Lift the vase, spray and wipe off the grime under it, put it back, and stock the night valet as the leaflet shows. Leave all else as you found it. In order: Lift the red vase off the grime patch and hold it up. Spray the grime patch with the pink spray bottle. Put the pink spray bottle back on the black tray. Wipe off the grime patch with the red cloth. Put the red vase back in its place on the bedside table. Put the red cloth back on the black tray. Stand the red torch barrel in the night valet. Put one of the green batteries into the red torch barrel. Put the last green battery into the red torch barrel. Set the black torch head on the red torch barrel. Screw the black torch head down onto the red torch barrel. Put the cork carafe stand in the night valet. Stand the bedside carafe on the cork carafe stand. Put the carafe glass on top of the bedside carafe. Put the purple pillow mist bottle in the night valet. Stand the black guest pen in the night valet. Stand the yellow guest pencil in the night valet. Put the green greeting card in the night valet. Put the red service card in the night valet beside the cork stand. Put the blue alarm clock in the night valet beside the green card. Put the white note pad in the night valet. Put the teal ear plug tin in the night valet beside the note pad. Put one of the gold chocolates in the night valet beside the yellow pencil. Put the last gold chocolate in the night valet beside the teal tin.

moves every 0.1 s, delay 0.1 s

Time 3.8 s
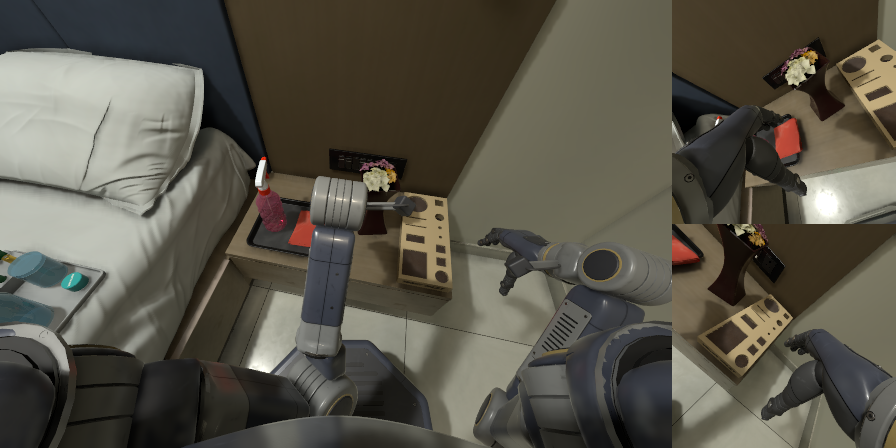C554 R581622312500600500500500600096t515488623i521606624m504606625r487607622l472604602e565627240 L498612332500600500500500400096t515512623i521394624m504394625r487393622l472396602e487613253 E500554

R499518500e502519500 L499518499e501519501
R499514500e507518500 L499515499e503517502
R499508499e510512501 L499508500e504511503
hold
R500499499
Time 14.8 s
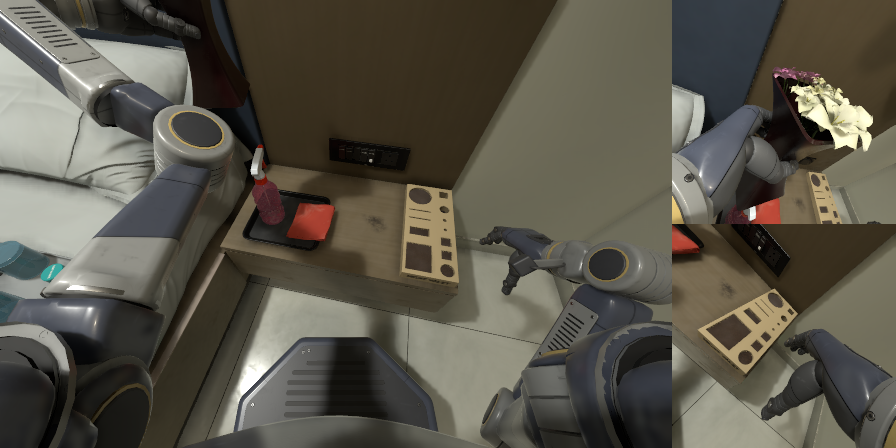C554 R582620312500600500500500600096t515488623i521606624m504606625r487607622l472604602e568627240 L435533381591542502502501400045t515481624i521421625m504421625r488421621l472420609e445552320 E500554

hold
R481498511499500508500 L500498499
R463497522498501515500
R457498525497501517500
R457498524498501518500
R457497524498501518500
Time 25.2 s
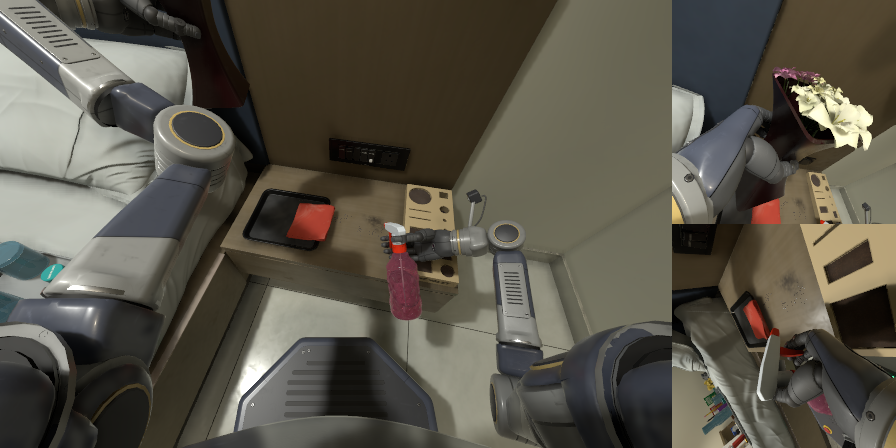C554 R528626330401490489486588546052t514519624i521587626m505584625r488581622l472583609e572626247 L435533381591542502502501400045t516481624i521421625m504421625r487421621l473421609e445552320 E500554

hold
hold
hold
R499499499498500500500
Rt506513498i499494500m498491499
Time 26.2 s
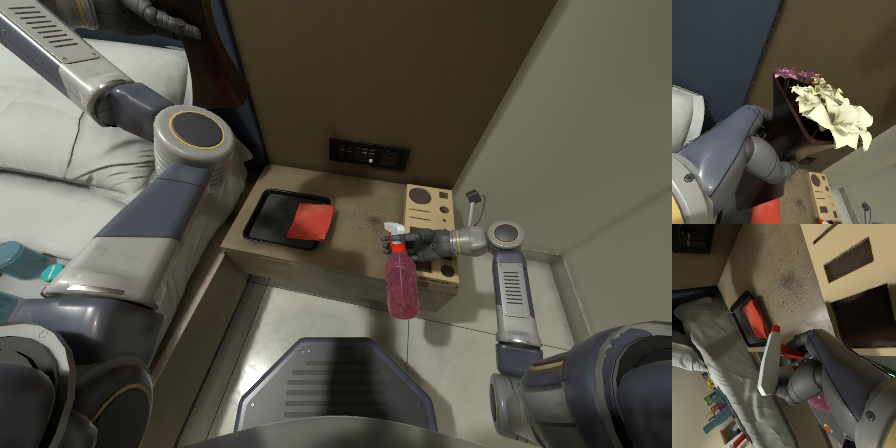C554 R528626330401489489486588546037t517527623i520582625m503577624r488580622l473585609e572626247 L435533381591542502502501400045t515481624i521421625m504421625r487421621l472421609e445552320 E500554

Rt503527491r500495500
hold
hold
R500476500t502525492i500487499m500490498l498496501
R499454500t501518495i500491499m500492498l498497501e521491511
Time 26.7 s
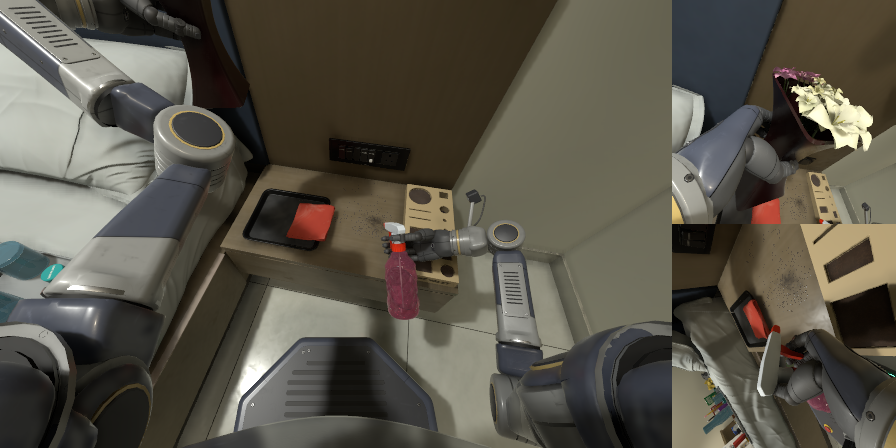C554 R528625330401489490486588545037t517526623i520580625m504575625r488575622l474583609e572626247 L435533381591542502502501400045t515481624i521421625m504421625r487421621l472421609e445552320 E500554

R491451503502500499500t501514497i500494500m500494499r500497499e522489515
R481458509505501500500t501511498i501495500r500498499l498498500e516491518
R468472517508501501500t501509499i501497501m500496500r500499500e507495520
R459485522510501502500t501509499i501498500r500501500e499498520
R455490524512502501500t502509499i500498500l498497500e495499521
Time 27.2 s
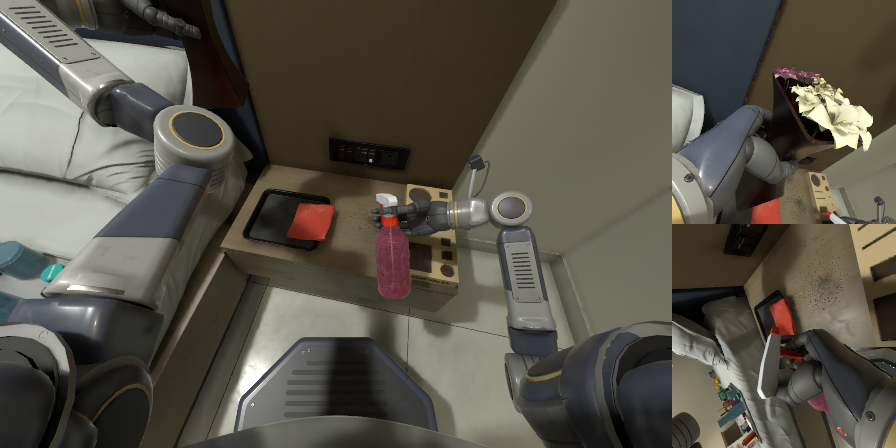C554 R517604336401490489486583555042t515522624i521581626m503577626r488574621l473583609e580622255 L435533381591542502502501400045t515481624i521421625m504421625r487421621l472421609e445552320 E500554

R454491524512502501500t503509499i500498500e494498523
R455492525512502501500t504508499r500501500e494496525
R455492525512502501500i500499500l498497500e493494527
R455492525512502501500e492493529
R455492525512503500500e489492530
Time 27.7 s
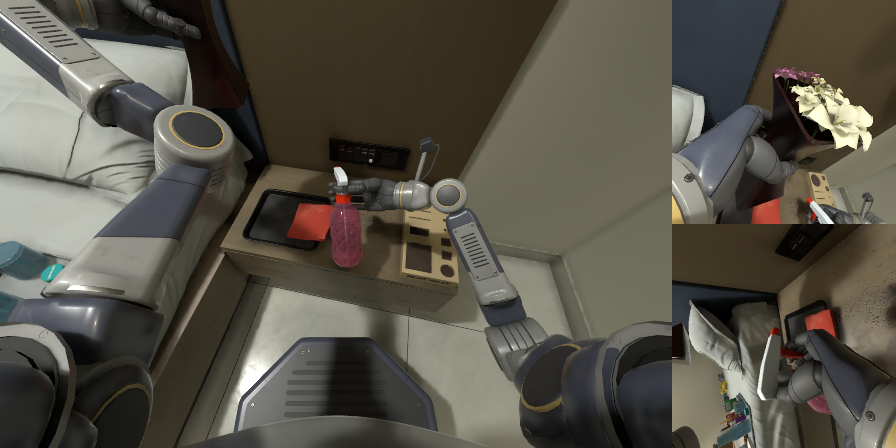C554 R491599350401490489485566573045t515520624i521582625m503579626r487577621l472580609e577620269 L435534381591542503503501400045t515481624i521421625m504421625r487421621l472421609e445552320 E500554

R455491525513503500500t503509499l499498500e487491531
R455491524513502501500e484490531
R456492525512502501500t502508499e480488531
R456492525512503501500l499498501e477487531 Li499528493r501506499l501504501
R456492525513503500500e474486530
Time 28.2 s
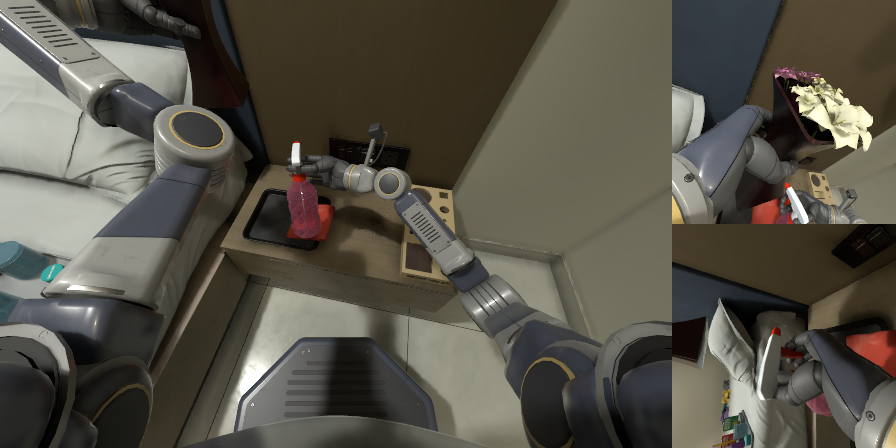C554 R466595364401490489486546588046t515520624i521582625m503579626r487577621l471578609e568614286 L435533381591542503503501400045t515481624i521421625m504421625r487421621l472421609e445552320 E500554

R455492525513503500500e469484528
R455492526513503501500l500501500e463484525 Ll501501500
R458496525512502501500e458487518
R470512519509502500500r501500500l502500500e460498504
R483529511506502500500e466508492
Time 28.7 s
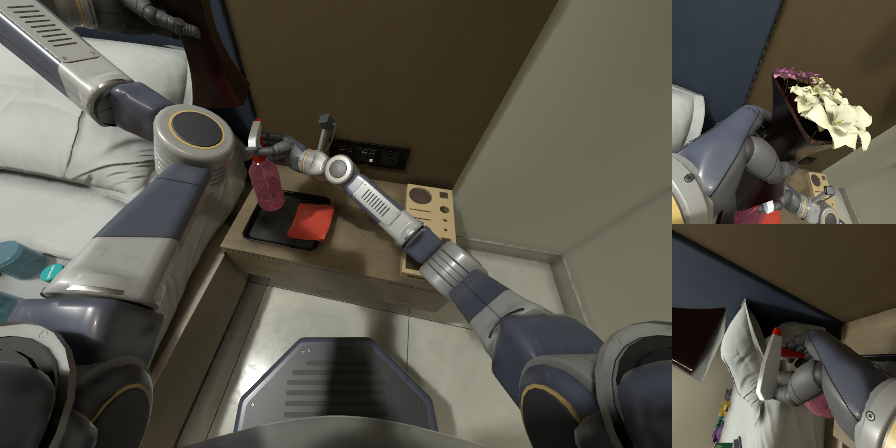C554 R442592377401491490488524596047t515519624i521582625m503579626r487577621l471578609e550607300 L435533381591542502503501400045t515481624i520421625m504421625r488421621l473420609e445552320 E500554

R494541505e474512486
R500541501t500510499l500501500e481511486
R501531499500501499500e487507490
R501519499501501500500t500508499i500499500m501494499e491503495
R501508499t501503500i500499500m500498500l500499500
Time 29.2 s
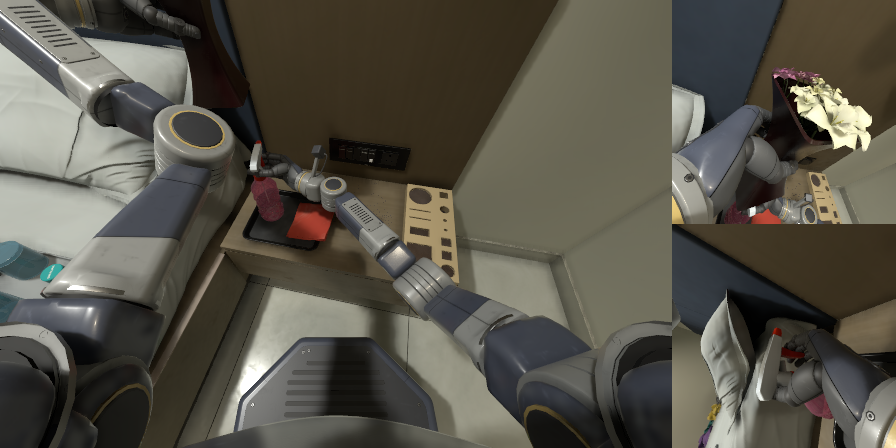C554 R439611379401491491490520597047t515518625i521582625m503579626r487578622l473578610e537612294 L435534381591542502502501400045t515481624i520421625m504421625r488421621l473420609e445552320 E500554

R501503499t501500500i500501500m500501500r500501500l501500500
R501503499t500499500i500503500m499501500r500502500l500502500
R501503499t500498500i500504500m499501500r500504500l500504500
R501504499499500499500t500497500i500504500m499501500r500505500l500504500
Rt500487500i500511500m499509499r500512500l500512499
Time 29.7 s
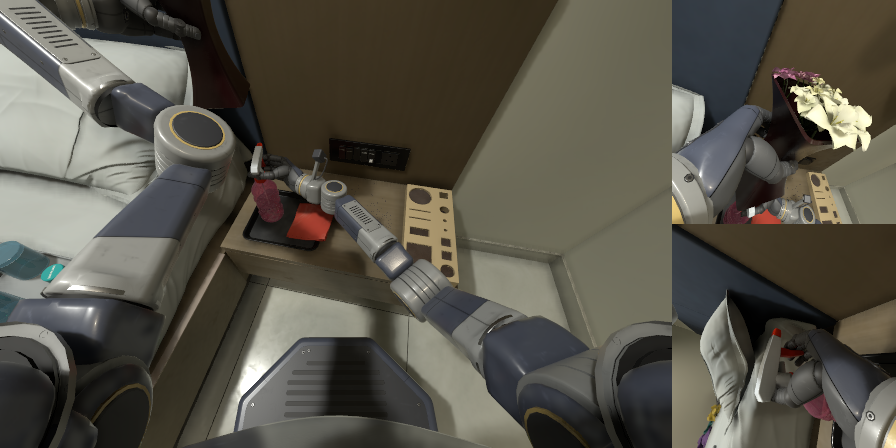C554 R439612380401491491490519598056t516514625i521585625m504585626r487581622l473581610e535612293 L435534381591542502502501400045t515481624i520421625m504421625r488421621l473420609e445552320 E500554

Rt499476498i499515500m499518498r500519500l499518496
R501502499t499478498i499511500m500519498l499515495
Rt499489499i500507500m501512499 Ll499501500
Rt500500501m501501500
Rm501496501
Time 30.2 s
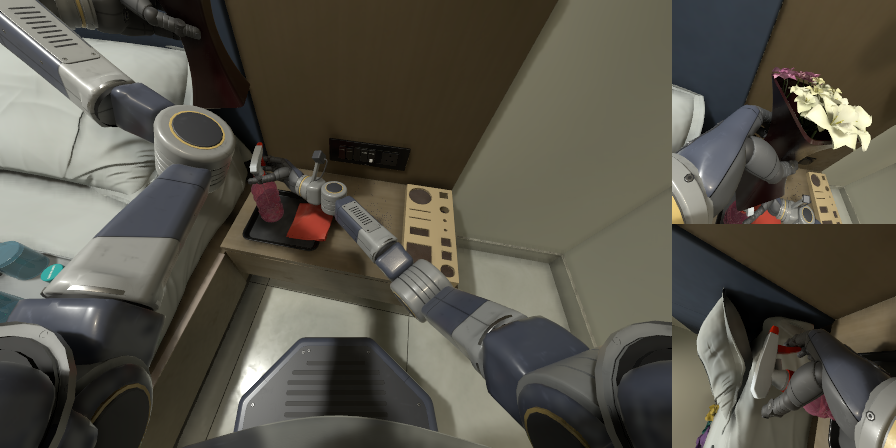C554 R439614379401491491490520597096t515490623i521602625m504605625r487600622l473597606e535612293 L435534381591542502502501400045t515481624i520421625m504421625r488421621l472420609e445552320 E500554

Rm500495501 Ll500502500
Rt500501500i499499500
hold
R501498498i499499500
hold
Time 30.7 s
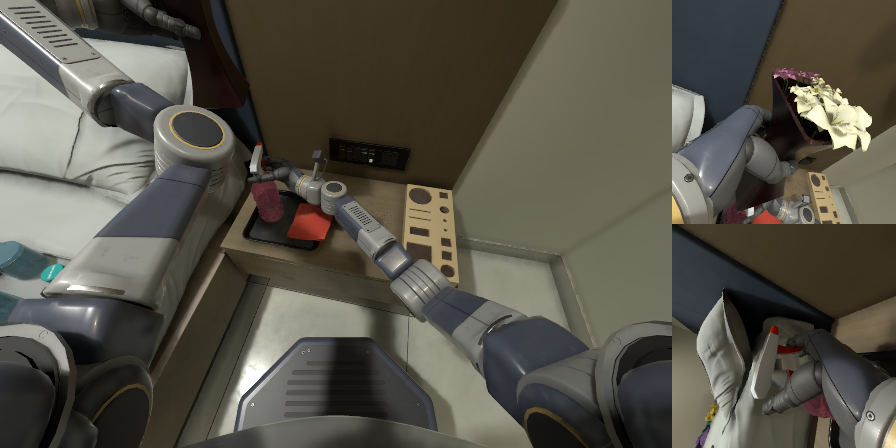C554 R439614379401491491490520597093t515493624i521602625m504600626r487600622l473598606e535612293 L435534381591542502502501400045t515481624i520421625m504421625r488421621l472420609e445552320 E500554

Ri500499500
Rl500503499
Ri500499500
hold
R513500500
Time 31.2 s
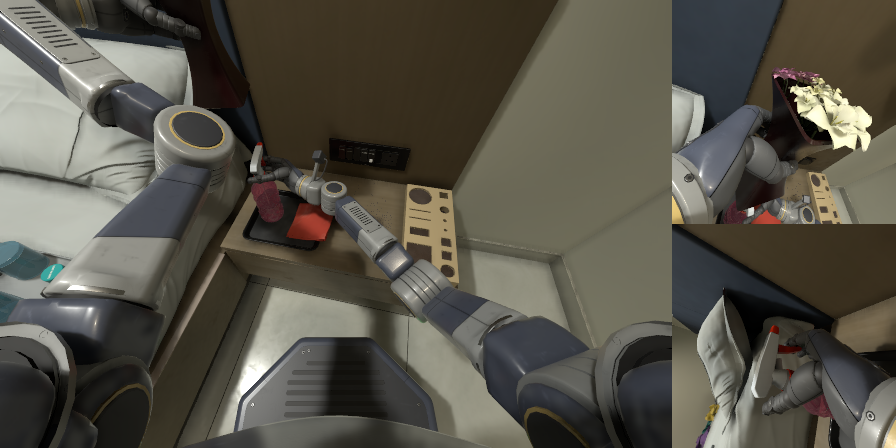C554 R439614379401491491490520597093t515493624i521601625m504600626r487600622l473600605e536612293 L435534381591542502502501400045t515481624i520421625m504421625r488421621l472420609e445552320 E500554

R534502502i500499501
R543503502501500498500t500509500i500499500m500499500r500492500l500496502
R536504499501499493500t500512500m500501500r500488500l500493503
R524504496501499488500t500511500i500502500r500488500l500493503
R516503495502499485500t499500500i500503499m500498500r500502500l500499500 Li501528493r500506500l501503500
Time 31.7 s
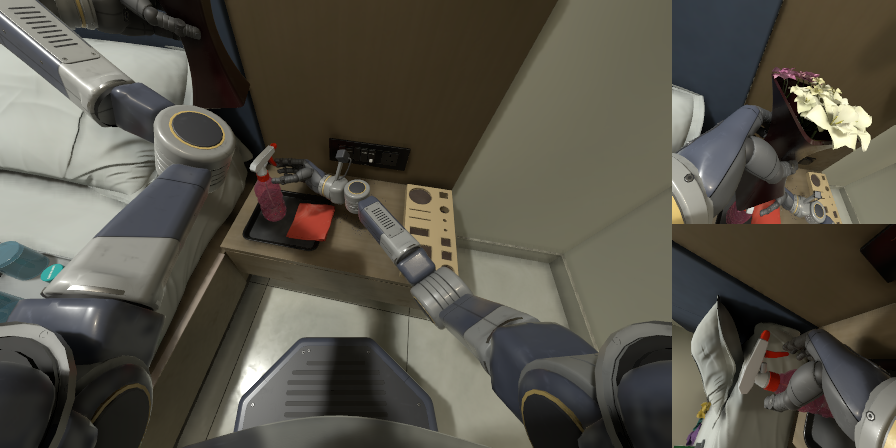C554 R455616380400499491491520598081t515502625i521597627m504601626r487591622l473595607e546615291 L435534381591542502502501400045t515481624i520421625m504421625r488421621l472420609e445552320 E500554

R511503494503499483500t500503501i500499500m500494500r500504500l499500500e524491509
R510504494503499482500t500503500i500496500m500493500r500498500l500495502
R510504494502499482500t500503500i500489500m500489500r500495500
R509504494502499482500i500491499m500495500r500495500
R508504494503500482500t500501499i500491499m500495499r500498500
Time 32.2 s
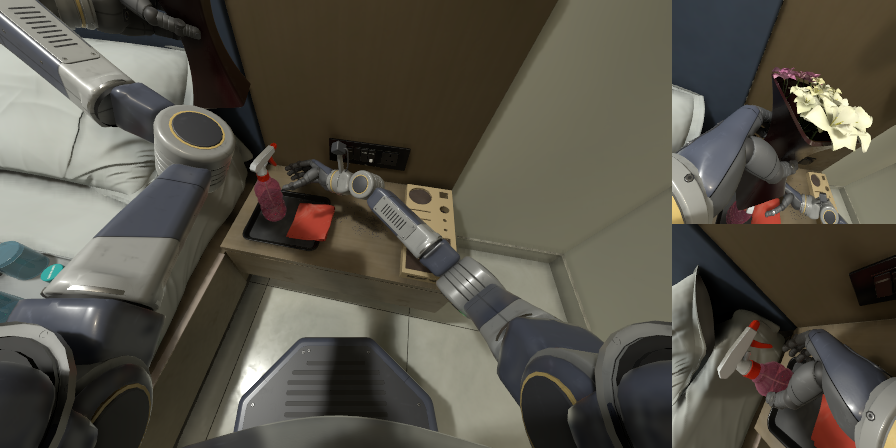C554 R461620377406532490496518598070t515506625i521592626m504591626r487589622l473590609e558611294 L435534381591542502502501400045t515481624i521421625m504421625r487421622l473420609e445552320 E500554

R508505493503500482500i500497500m500496500
R508504494502499483500t500501500i501500500m500498500
R508505494502499482500t500507500i500497500m500496500e505488510
R508505494503499482500t499500500i500499500m500499500e504488511
R508505493502499482500t500499500i500499500e502489510
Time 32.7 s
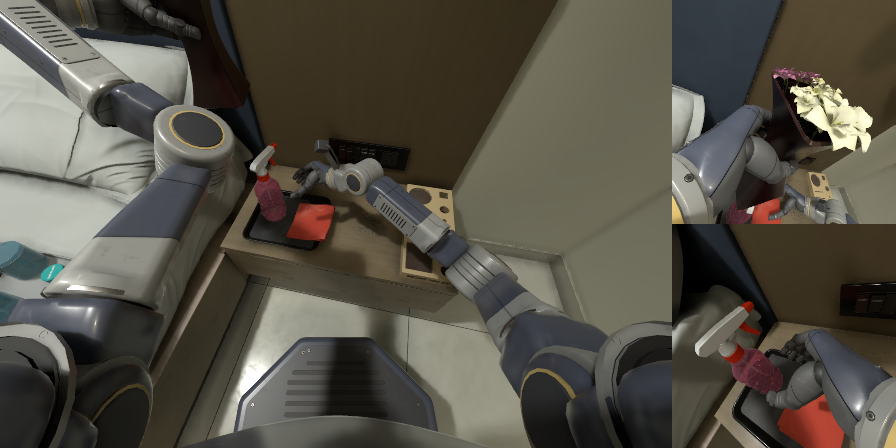C554 R466625374422563492500514599061t515510624i521586625m504586625r487587622l473589609e562606298 L435534381591542502502501400045t515481624i521421625m504421625r487421622l473420609e445552320 E500554

R508505493502499482500
R507505493503499482500
R507506493502499482500
R507506494502499483500
R507506494503499483500
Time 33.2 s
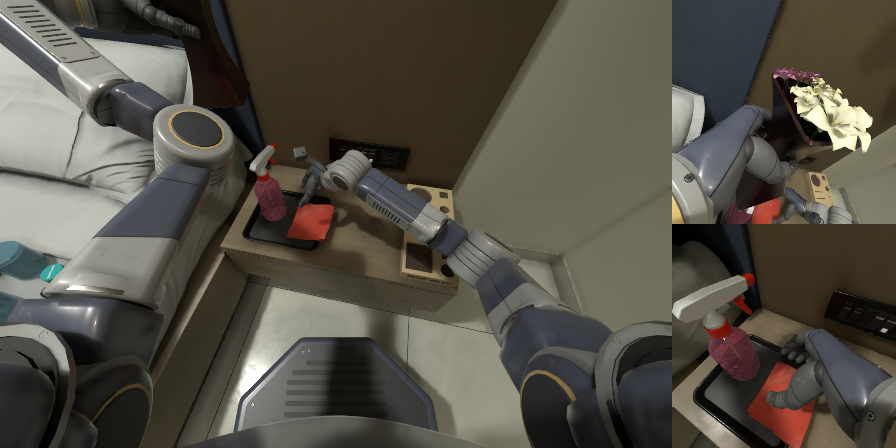C554 R471629371448585494503509600063t515508624i521586626m504586625r487587622l473589609e562601303 L435533381591542502502501400045t515481624i521421625m504421625r487421622l473420609e445552320 E500554

R507506493503499482500
R506506493502499482500e491486511 Lt505455481r500507499l499503500
R506507493502500482500e490486511
R506507494502500482500e487487510
R504507495502499482500
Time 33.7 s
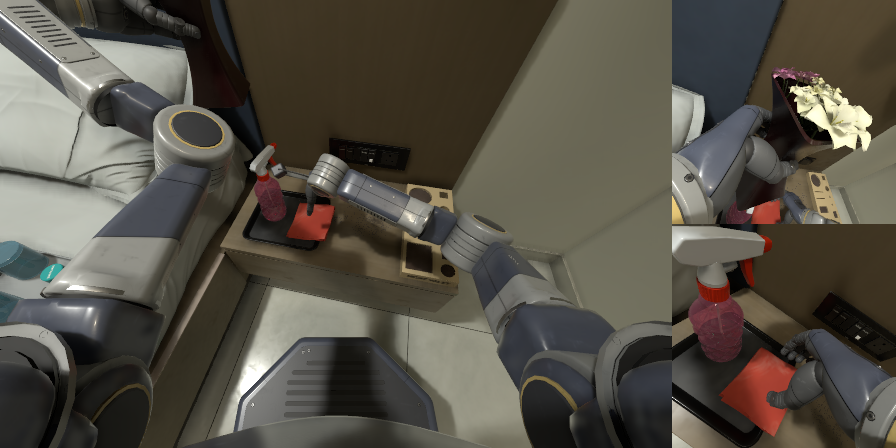C554 R476634367480598498504503600063t515508624i521586626m504586625r487587622l473589609e558594309 L435533381591542502502501400045t515481624i521421625m504421625r487421622l472421609e445552320 E500554

R499514496502499485500 Ll500504500
R493525498502500490500
R492526499501500495500
R494515499
R497505500
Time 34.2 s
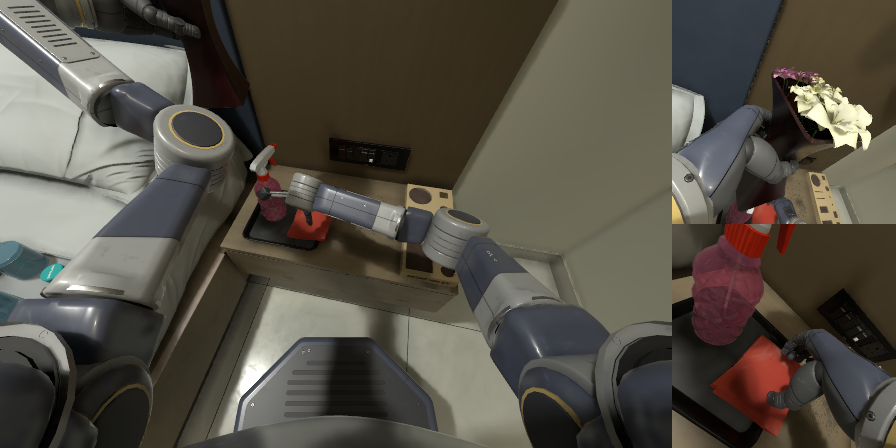C554 R475644366501600500504500600063t515508624i521586626m504586625r487587622l473589609e548593310 L435533381591542502503501400045t516481624i521421625m504421625r487421622l472421609e445552320 E500554

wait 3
R501499499
hold
hold
R500508499
R500518499
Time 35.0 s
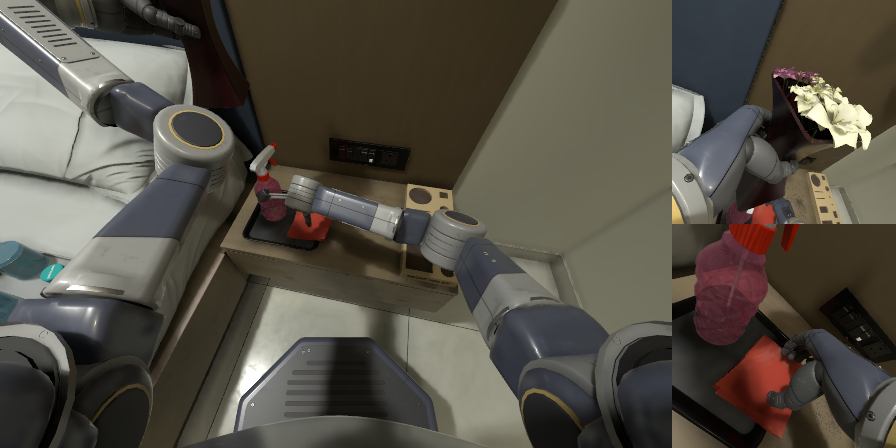C554 R474646367500600500503500600063t515508624i521586626m504586625r487587622l473589609e547593310 L435533381591542502502501400045t516481624i521421625m504421625r487421622l472421609e445552320 E500554

R501520500
R501518500e498503498
R500512499 Ll501504500
R500504499
hold
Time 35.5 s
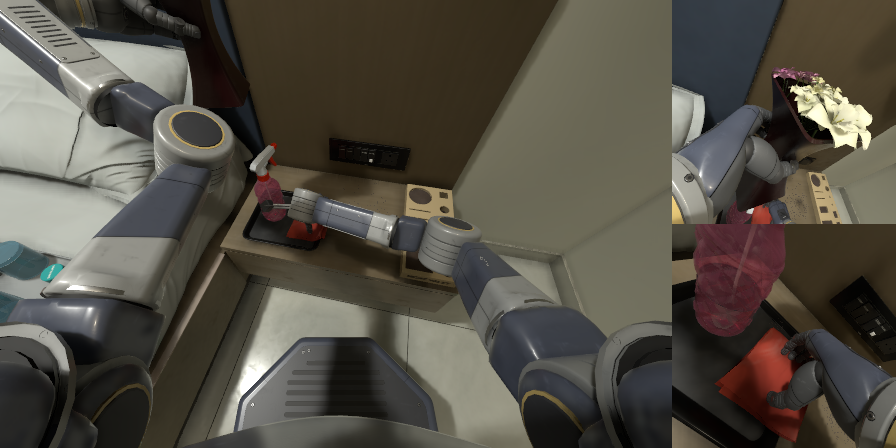C554 R474655367500600500503500600063t515508624i521586625m504586625r487587622l473589609e546596309 L435533381591542502502501400045t516481624i521421625m504421625r487421622l473421609e445552320 E500554

R501501499m500501500
Rt500505500i500495500m500495500r500495500l500496500
hold
Rr500495500l500496500
Rt500505500i500495500m500495500r500495500l500496500
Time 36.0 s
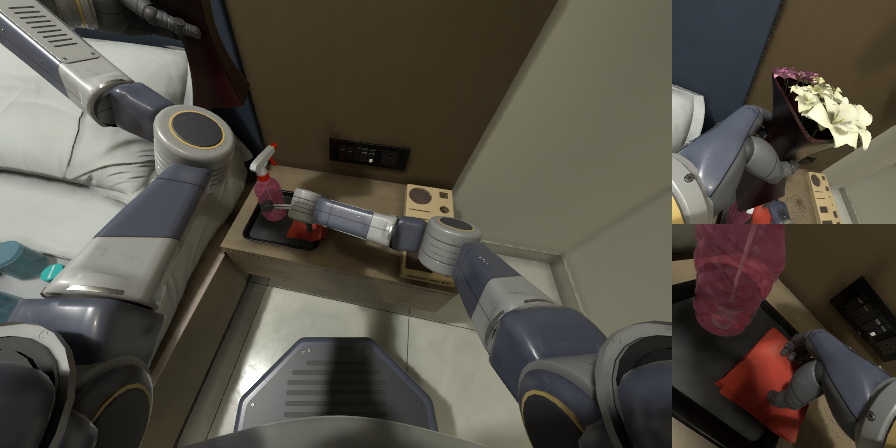C554 R474655367500600501503499600058t515510624i521583625m504583625r488584622l473585609e546596309 L435533381591542502502501400045t516481624i521421625m504421625r487421622l473421609e445552320 E500554

Ri500495500m500495500r500495500l500496500
Rt500504500i500495500m500495500r500495500l499496500
Rt500504500i500495500m500495500r500495500l499496500
Rt500505500i500495500m500495500r500495500l500496500
Ri500495500m500495500r500495500l500495500
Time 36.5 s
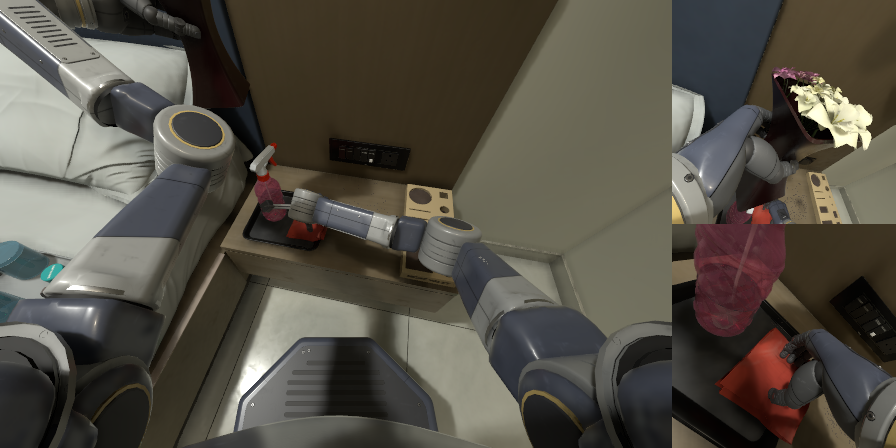C554 R474655367500600501503499600050t515513624i521578626m504577625r488578622l472579609e546596309 L435533381591542502502501400045t516481624i521421625m504421625r487421622l473421609e445552320 E500554

Rt500505500i500494500m500495500r500495500l500495500
Rt500505500i500494500m500495500r500495500l500495500
Rt500505500i500494500m500495500r500495500l500495500
Rt500506500i500493500m500494500r500495500l500495500
Ri500493500m500494500r499494500l500495500 Lt503455481r501507499
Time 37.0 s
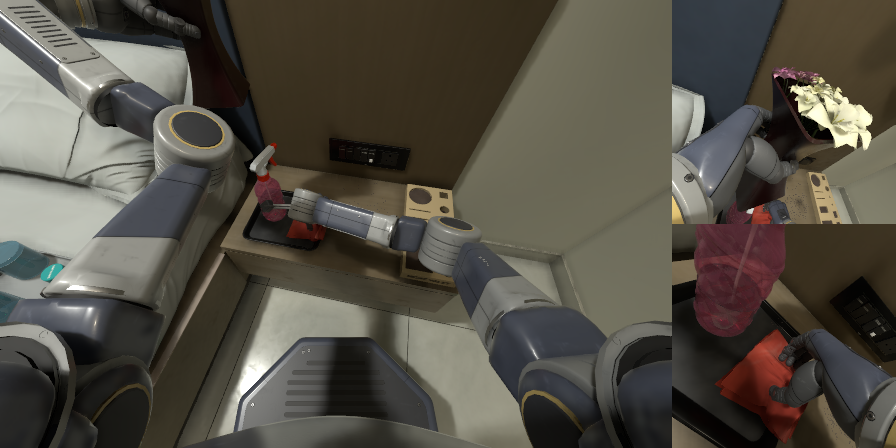C554 R474655367500600501503499600040t515517625i521572626m504572626r488571622l473572609e546596309 L435533381591542502502501400045t516481624i521421625m504421625r487421622l473421609e445552320 E500554

Rt500506500i500493500m500494500r499494500l500495500
Rt500507499i500492499m500494499r500494500l500495500
Ri500492499m500494499r500494500l500495500
Rt501507499i500492499m500494499r500494499l500495500
Ri500494500m500495500r500494499l500495500
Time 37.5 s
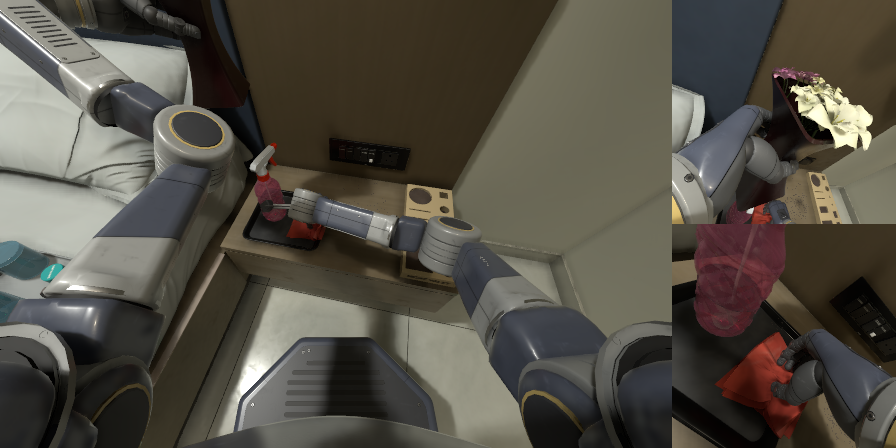C554 R474655367500600501503499600025t515523624i521562626m504564625r488564622l473565609e546596309 L435533381591542502502501400045t515481624i521421625m504421625r488421622l473421609e445552320 E500554

Rt500505500i500494500m500495500r500494500l500495500
Rt500505500i500494500m500495500r500495500l500495500
Rt500505500i500493499m500495500r500495500l500495500
Rt500506500i500492499m500495500r500494499l499495500
Rt500507500i500492499m500494500r500494500l499495500
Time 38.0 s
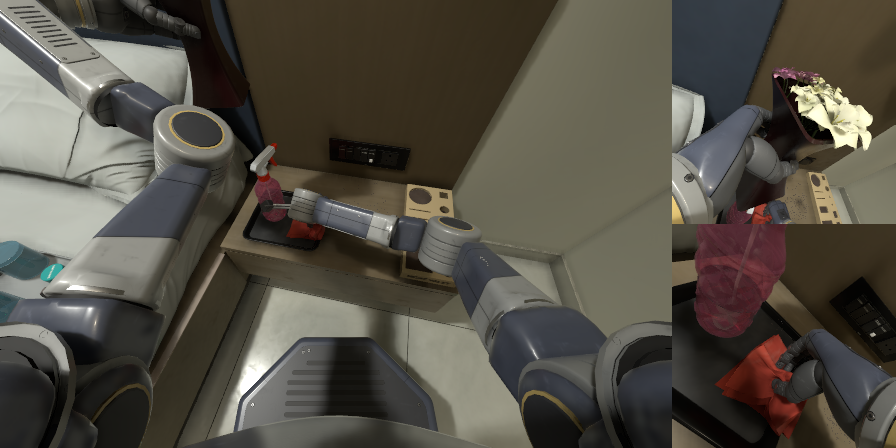C554 R474655367500600501503499600014t515527625i521556626m504557626r488557622l473558609e546596309 L435533381591542502502501400045t515481624i521421625m504421625r488421622l473421609e445552320 E500554

Rt500507500i500493499m500494500r500494500l500494500
R501502498t500509499i500493498m500493499r500494500l500494500
Rt500504499m500492499r500494499
Rt501514496i499493497m501495497
Rt503532488i498484493m501491495
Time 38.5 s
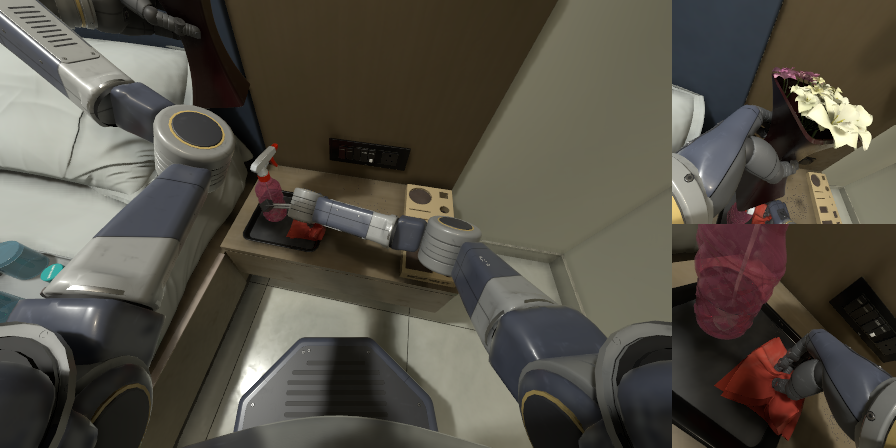C554 R474654367500600501503499600008t514528626i522550626m503552627r487549622l473550609e546596309 L435533381591542503502501400045t515481624i521421625m504421625r488421622l473421609e445552320 E500554

Rt506547477i496477488m502487492
Rt508550473i497475486m501486492
hold
hold
Ri496473485
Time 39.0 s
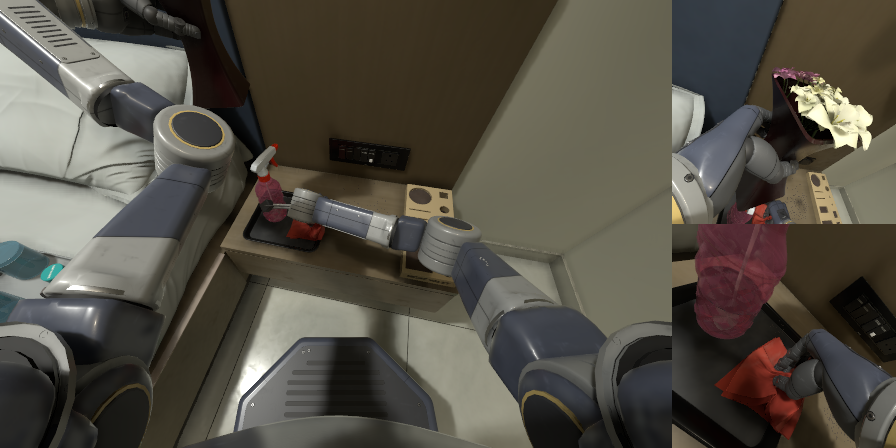C554 R474655367500600500503500600003t515532625i522550626m507551626r487549622l473549609e546596309 L435533381591542502502501400045t515481624i521421625m504421625r488421622l473421609e445552320 E500554

hold
hold
R501480499
R502458499
R507449501e510482510
R515453503
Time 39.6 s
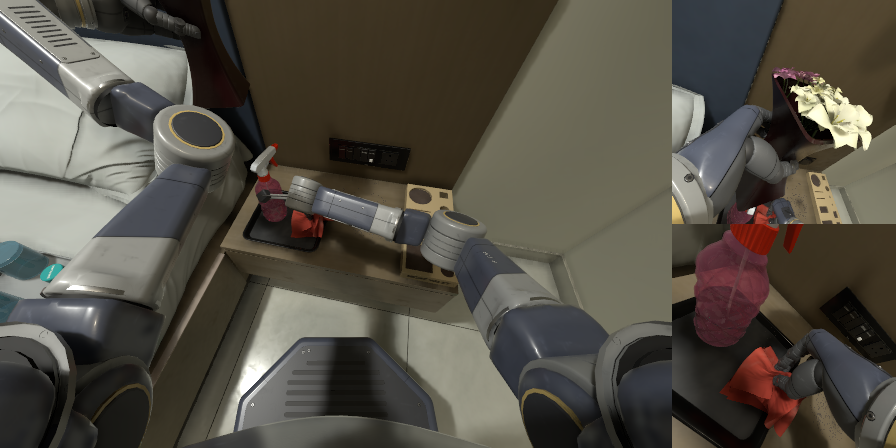C554 R475643367500600500503500600003t515532625i522550626m508552626r487548622l473549609e547593310 L435533381591542502502501400045t515481624i521421625m504421625r488421622l473421609e445552320 E500554

R529467508500501500500
R541483512500503500500
R548494514499504500500e533500494
R549500514499503500500e533501492
R549502514500503500500e532503489
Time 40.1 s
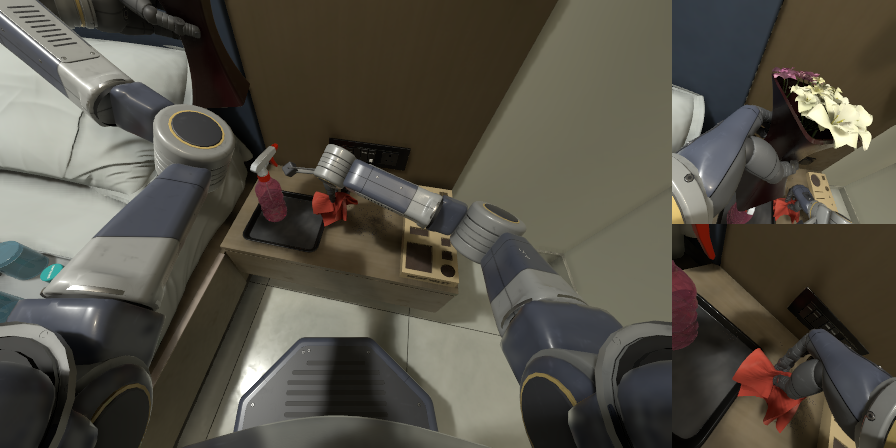C554 R494631373500600500508500600003t515533625i522550626m508552626r487548622l473549609e561589311 L435533381591542502502501400045t515481624i521421625m504421625r488421622l473421609e445552320 E500554

R548505513500503500500e528505488
R543512512500502500500e523507487
R534522510500502500500e516509487
R520529505e506511490
R509533502e500513492
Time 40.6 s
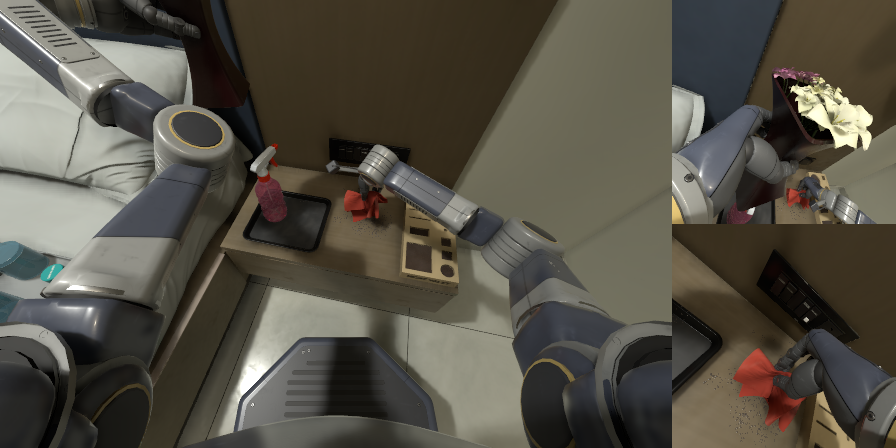C554 R517639380500600499512501599003t515533625i522550626m508552626r487548622l473549609e575592304 L435533381591542503502501400045t515481624i521421625m504421625r488421622l473421609e445552320 E500554

R503535500e496514493
R501533499e494512494
R500521499
R500508499
R500504499
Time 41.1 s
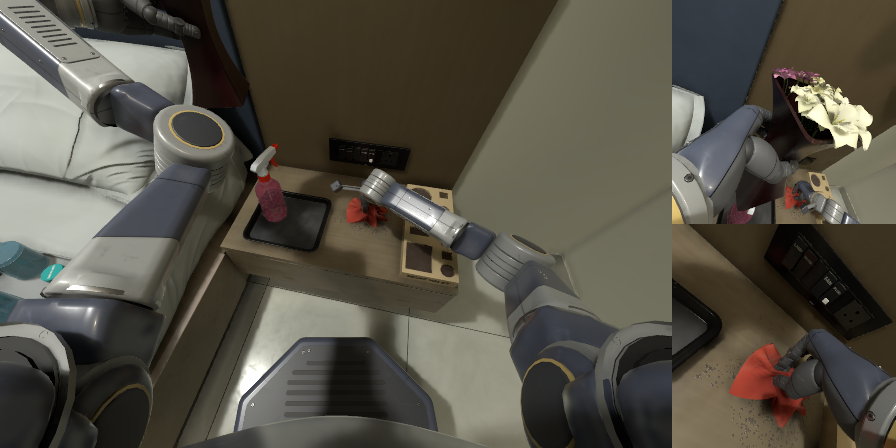C554 R518654380500600500512500599003t515533625i522550626m508552626r487548622l473549609e574598301 L435533381591542503502501400045t515481624i521421625m504421625r488421622l473421609e445552320 E500554

hold
hold
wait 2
R500502496
R497502483
R494503468
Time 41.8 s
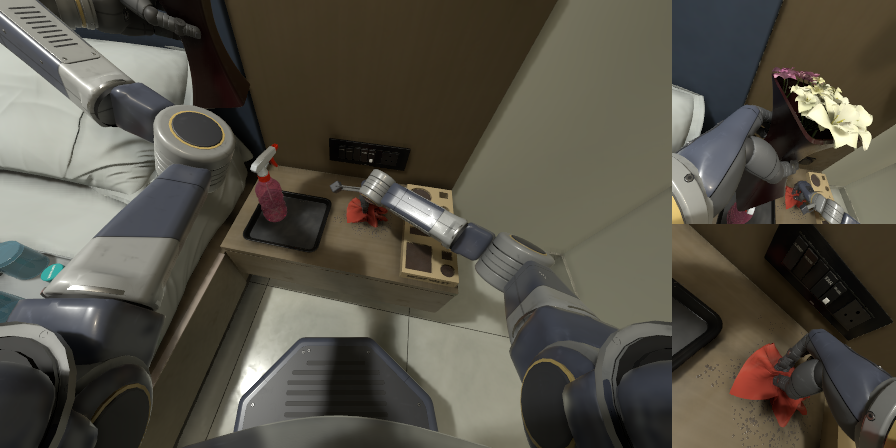C554 R518654380500600500512500599003t515533625i522550626m508552626r487548622l473549609e574599300 L435533381591542502502501400045t515481624i521421625m504421625r488421622l473421609e445552320 E500554

R492502461m497485492
R493502461
R502503470
R511503482
R513503504
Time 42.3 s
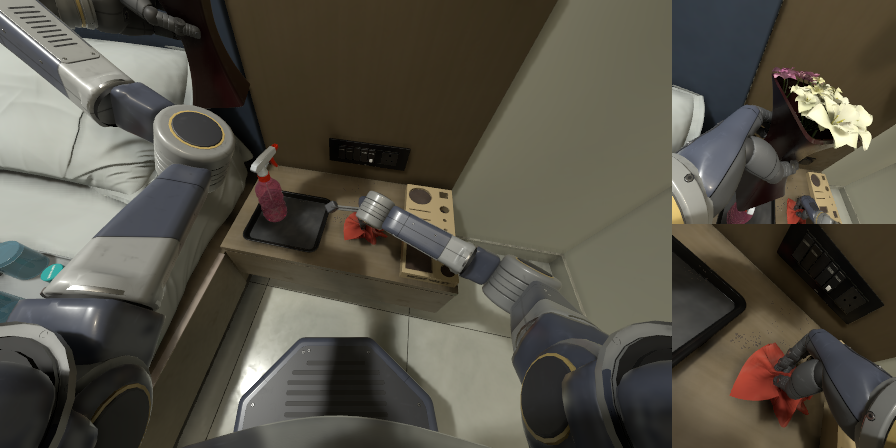C554 R516654363500600501512499599003t514533625i521550626m506552626r487548622l473549609e578606292 L435533381591542502502501400045t515481624i521421625m504421625r488421622l473421609e445552320 E500554

R511503525
R510502536
R510502534
R514502518
R516502499 Lt502455481r500507498l500504501
